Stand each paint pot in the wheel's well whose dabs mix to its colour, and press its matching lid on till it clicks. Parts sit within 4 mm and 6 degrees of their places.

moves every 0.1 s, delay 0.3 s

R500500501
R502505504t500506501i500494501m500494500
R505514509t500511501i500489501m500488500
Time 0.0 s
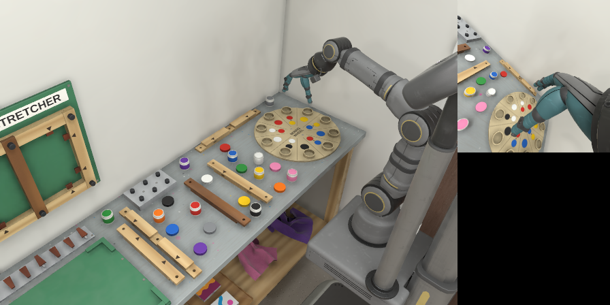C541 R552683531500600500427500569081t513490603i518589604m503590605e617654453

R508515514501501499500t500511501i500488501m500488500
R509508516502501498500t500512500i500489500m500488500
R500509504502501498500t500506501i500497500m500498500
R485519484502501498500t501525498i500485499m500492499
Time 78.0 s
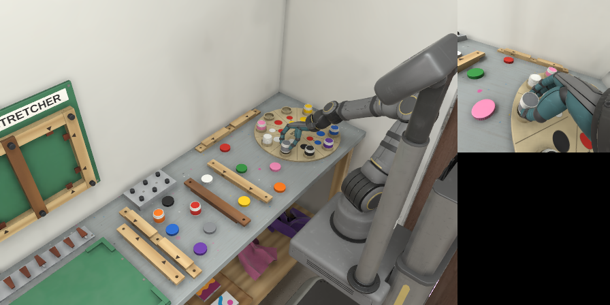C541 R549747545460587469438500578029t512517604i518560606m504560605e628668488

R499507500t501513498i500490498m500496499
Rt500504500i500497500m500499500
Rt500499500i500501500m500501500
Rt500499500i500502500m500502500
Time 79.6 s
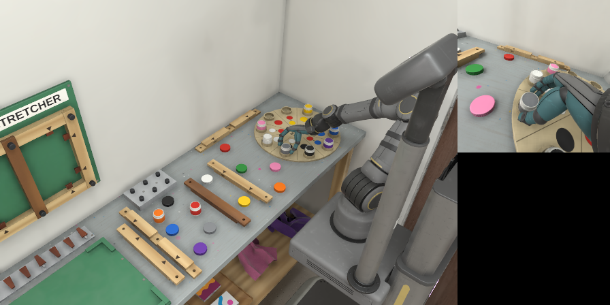C541 R549749545461587469437500578046t512510605i518568605m503568605e629669489

R456479464506481494500t500499500
R451488459506480494500
R449495457507480495500
R448498456507480496500
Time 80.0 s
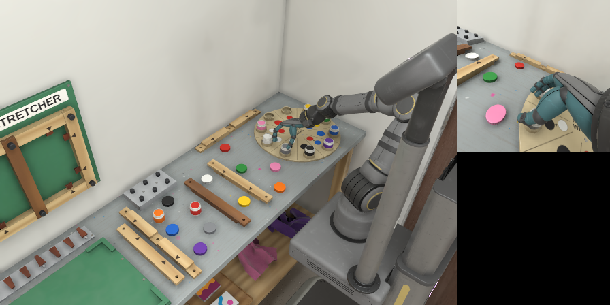C541 R540739537472590468425500566049t513508605i518570605m503571605e622663485

R448499456507479496500
R449500456507479496500
R449500457508480497500
R449500456508480498500
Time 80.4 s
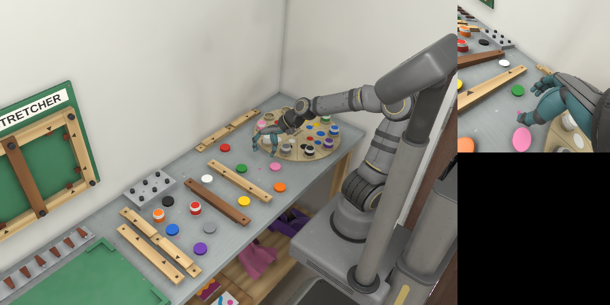C541 R522738520485594471410500544050t513508605i518570605m503571605e612660485

R449499456508480498500
R449499456508480499500
R449499456509480499500
R449499455509479500500
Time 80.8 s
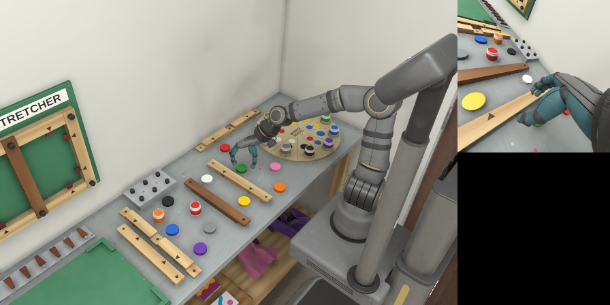C541 R505738504496597478402500520050t513508605i518570605m503571605e599659487

R449499454509479500500
R450500454508479501500
R451503455508480501500
R455508459508481502500
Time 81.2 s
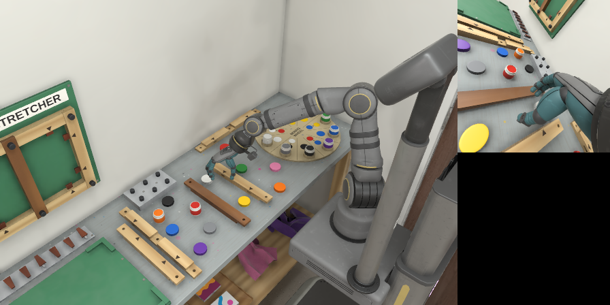C541 R487738488501599489400500495050t513508605i518570605m503571605e584661488

R468516470506486502500
R483521483504491502500
R494516493
R499508498501498501500
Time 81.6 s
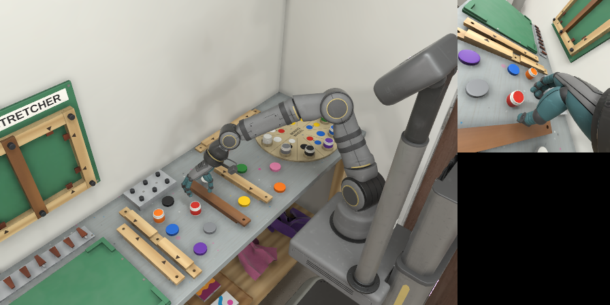C541 R472741474501600498404501472050t513508605i518570605m503571605e569667489

hold
hold
hold
hold
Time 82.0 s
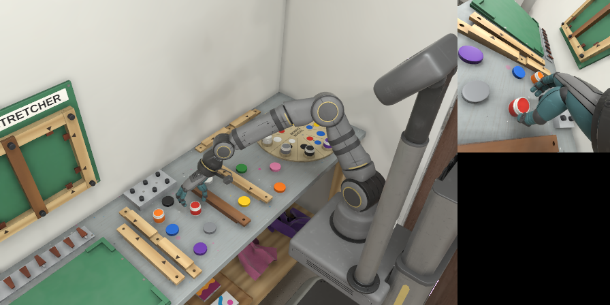C541 R470745472500600500405500468050t513508605i518570605m503571605e566668490

R501505501
R501511501
R501516500
R501516500t500503500i500497500m500497500
R501512500t500505500i500494500m500495500
R501507500
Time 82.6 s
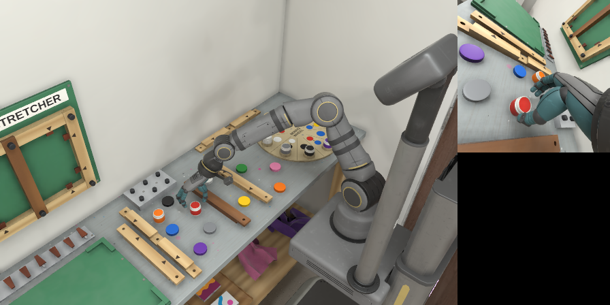C541 R470747472500600500405500468050t513508605i518570605m503571605e565669490

R500503501t500505500i500495500m500495500
R500501501t500504500i500495500m500495500
Rt500504500m500495500
Rt500504500i500496500m500495500
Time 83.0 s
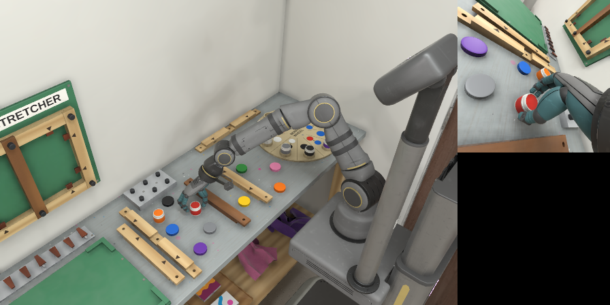C541 R470751472500600500405500468041t513512605i518565605m503566605e564670491

Rt500504500i500496500m500495500
R501498501t500499500i500501500m500495500
R501488502500502500500t500504499i500499500m500499500
R503477505500504500500t500511498i499495499m500499499
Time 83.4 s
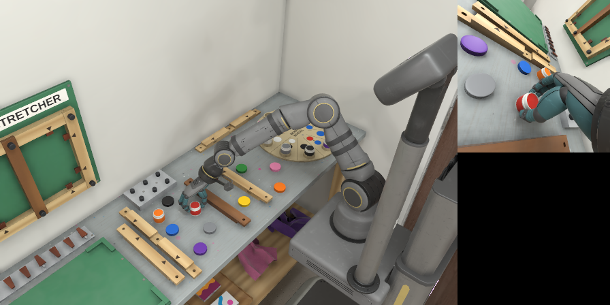C541 R470752472500600500405500468033t513515605i518561605m504561605e564670491

R508466515500508500500t501518496i499490498m500497498
R515462528500512500500t501513498i499493499
R522468541500514500500t501513498i500491499m500495499
R527477549499515500500i500491498
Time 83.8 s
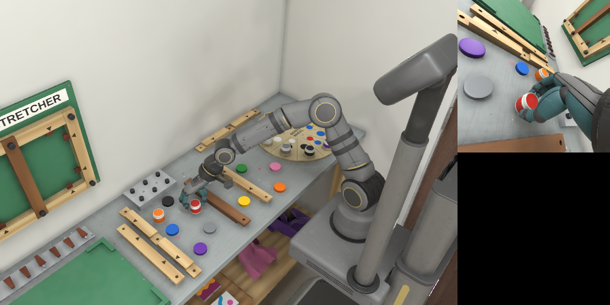C541 R471747473500600501404500471031t513517604i518560605m503560605e567667489

R530488554499515500500t501514497i500490498m500494499
R531493556500516500500t501516496i499489497
R531497557500516500500t501518496i499489497m501494498e522495500
R531499556500515499500e519497502
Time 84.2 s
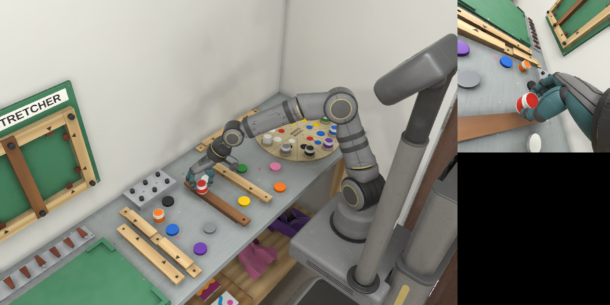C541 R478736487500600500401500488030t513517605i518560605m503560605e578661487

R531500556500515499500e516498503
R531500556500515499500m500494498
R531499557500516500500
R531499557500516500500
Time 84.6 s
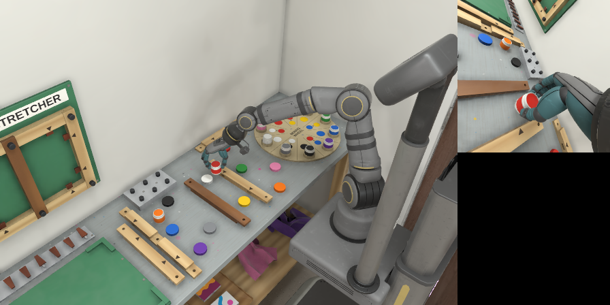C541 R489735508500600500400500508029t513517605i518560605m504559605e585660487

R531499557501516500500
R531500556501515500500
R531500556500515500500
R531500556500515500500
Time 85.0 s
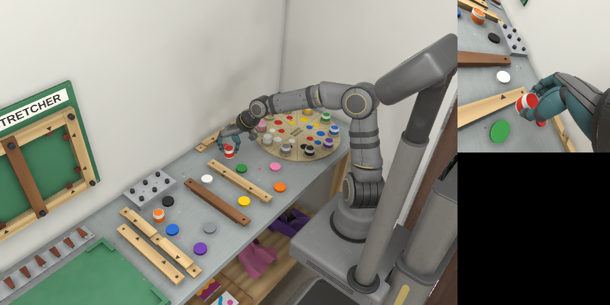C541 R499735529500600500404500527029t513517605i518560605m503559605e589660489

R530500556500516500500
R530500556501516499500
R531500556500516500500
R531500556500515500500
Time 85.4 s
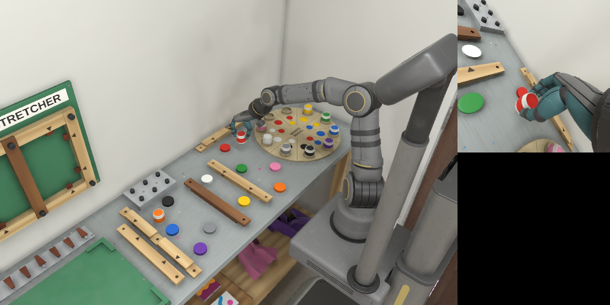C541 R510735549500600500411500545029t513517605i518560605m503559605e591662493

R531500556500515500500
R530500556501515500500
R530500556501516499500
R530502556501516500500
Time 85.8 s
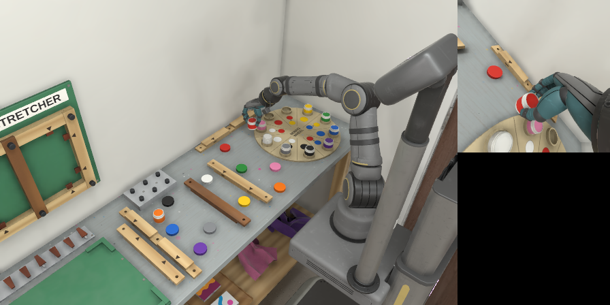C541 R520735570500600499421500562029t513517605i518560605m503559605e591666500

R529509553501516500500
R526517548501516500500
R517523532500511500500
R508525515500506500500
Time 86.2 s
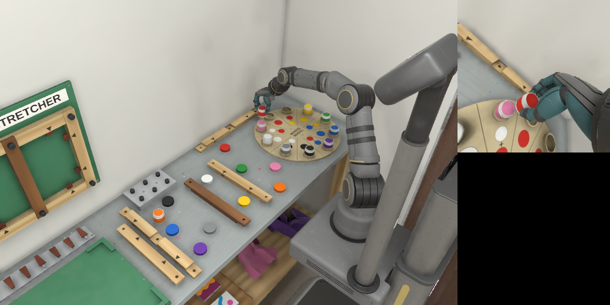C541 R531736591500600500435500576029t513517605i518560605m503559605e589673508

R502517504
R500508500
hold
hold
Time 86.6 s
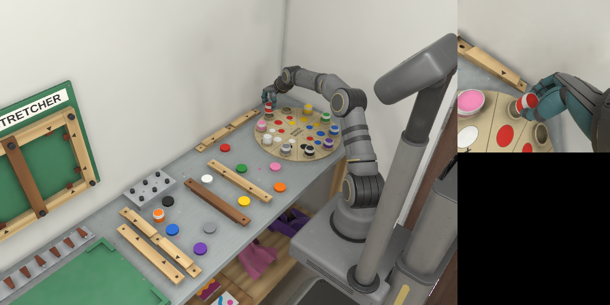C541 R536744601500600499445500583029t513517605i518560605m503559605e588679513

Rt500518495
hold
hold
R501501500500500502500
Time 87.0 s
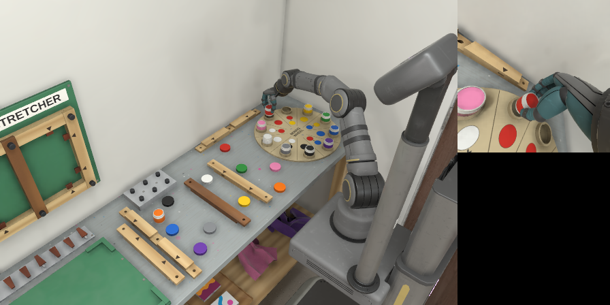C541 R536745601500600500445500584029t513517605i518560605m503559605e587679513

R502503499499500505500
R502505499498500507500
R501506499
R500506500
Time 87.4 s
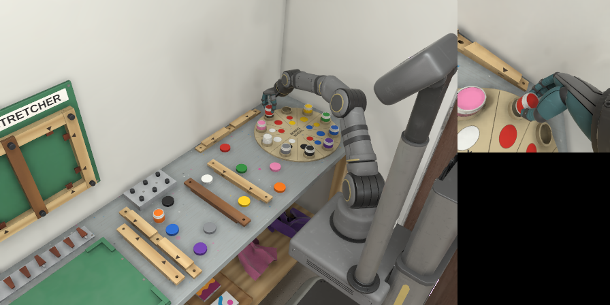C541 R536745601497600499445499584029t512518604i518560605m503559605e589679513

R500506500
R500506500
R501508500
R500506500t501510498i500494499m500497499
